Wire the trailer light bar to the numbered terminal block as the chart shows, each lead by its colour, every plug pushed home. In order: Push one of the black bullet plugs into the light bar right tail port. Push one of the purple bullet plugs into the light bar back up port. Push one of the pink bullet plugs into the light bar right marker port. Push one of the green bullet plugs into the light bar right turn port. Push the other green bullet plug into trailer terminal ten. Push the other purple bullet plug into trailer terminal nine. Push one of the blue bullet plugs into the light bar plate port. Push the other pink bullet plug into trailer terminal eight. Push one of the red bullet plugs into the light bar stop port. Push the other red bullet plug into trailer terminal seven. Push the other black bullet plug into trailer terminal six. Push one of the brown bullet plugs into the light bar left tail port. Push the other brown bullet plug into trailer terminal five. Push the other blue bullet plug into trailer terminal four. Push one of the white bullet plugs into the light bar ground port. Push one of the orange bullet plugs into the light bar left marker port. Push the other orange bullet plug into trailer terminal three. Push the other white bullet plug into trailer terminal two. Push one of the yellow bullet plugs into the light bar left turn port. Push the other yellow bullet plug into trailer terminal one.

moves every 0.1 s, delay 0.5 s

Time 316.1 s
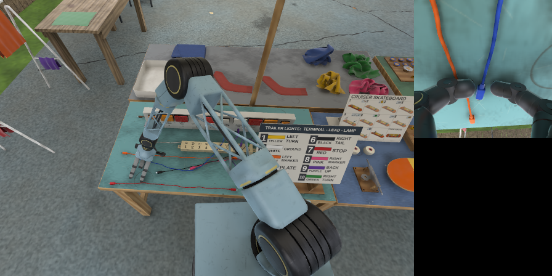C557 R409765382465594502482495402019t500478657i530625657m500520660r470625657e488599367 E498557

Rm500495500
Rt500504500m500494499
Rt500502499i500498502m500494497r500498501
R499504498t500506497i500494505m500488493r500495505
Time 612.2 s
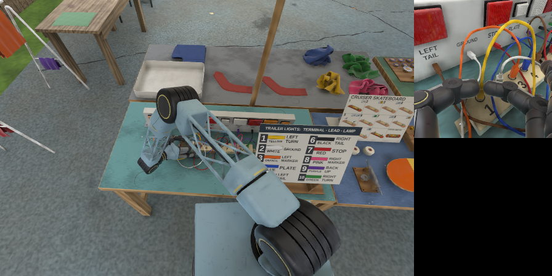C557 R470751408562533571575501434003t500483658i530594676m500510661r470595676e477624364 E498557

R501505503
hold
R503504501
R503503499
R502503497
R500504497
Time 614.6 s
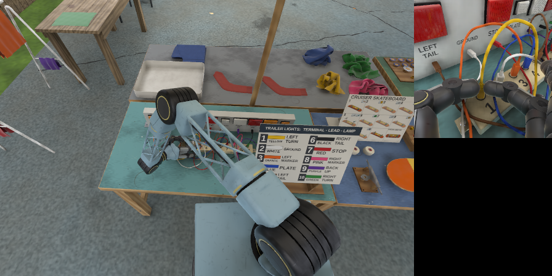C557 R470752408562534571575501434004t500483659i530595676m500510661r470596676e477624363 E498557

hold
Rt500501500
R496497496
R489492488
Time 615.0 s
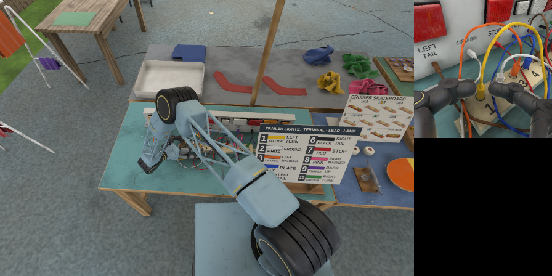C557 R470752408562534571575500434019t500477658i530620661m500520660r470616664e477624363 E498557

R480482480
R473470476500501500500e489479490
R471457477500504500500e491474491
R473448481500509500500e494470492
R477443483500514500500e494466490
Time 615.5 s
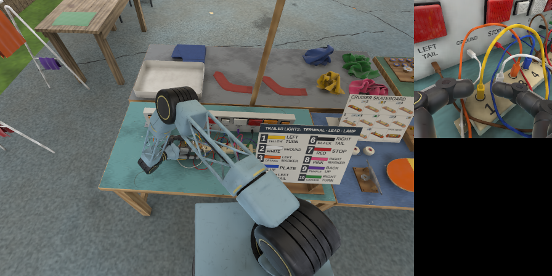C557 R470752407562534571575500434023t500476658i530625657m500522660r470624658e477624363 E498557

R479440484500517499500e486461480
R481442485500518499500e480460472
R483447486500517500500e479462469
R488462489500513500500e484473475
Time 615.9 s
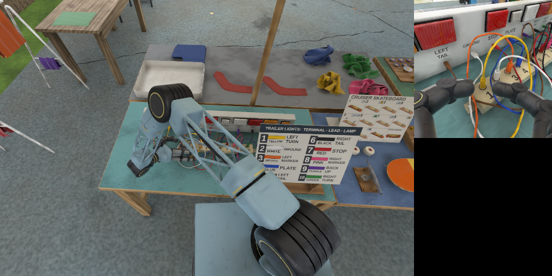C557 R461741399563534570574501433023t500476658i530625657m500522660r470624658e473616360 E498557

R495480495e491488487
R500495499500503499500e496500496
hold
hold
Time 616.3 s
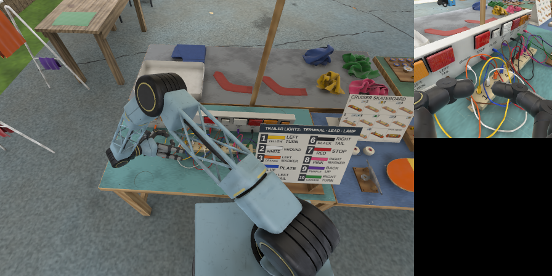C557 R452718392575534556560500420023t500476658i530625657m500522660r470624658e468601352 E498557

R500500500
hold
hold
hold
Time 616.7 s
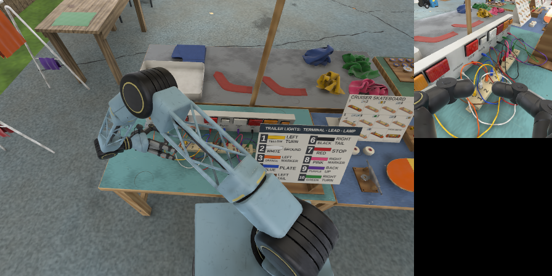C557 R449708389581534547550500413023t500476658i530625657m500522660r470624658e464593346 E498557

hold
hold
hold
hold
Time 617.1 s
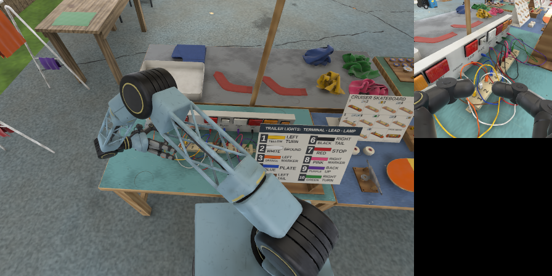C557 R449708389582534547550500413023t500476658i530625657m500522660r470624658e464594346 E498557

hold
hold
hold
hold
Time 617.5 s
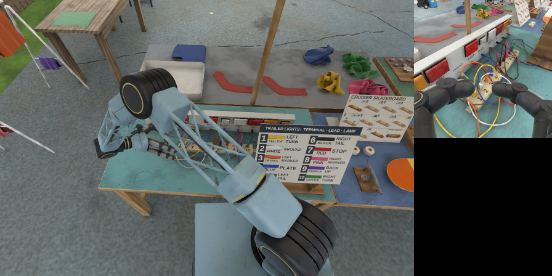C557 R449708389582534547550500413023t500476658i530625657m500522660r470624658e464594346 E498557

hold
hold
hold
hold
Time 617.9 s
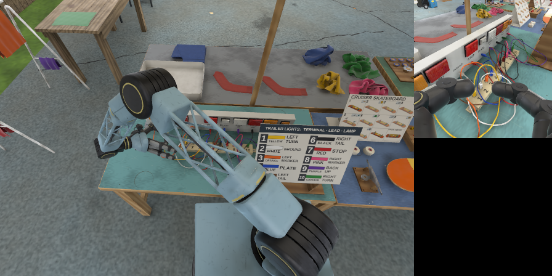C557 R449708389582534547550500413023t500476658i530625657m500522660r470624658e464594346 E498557

done
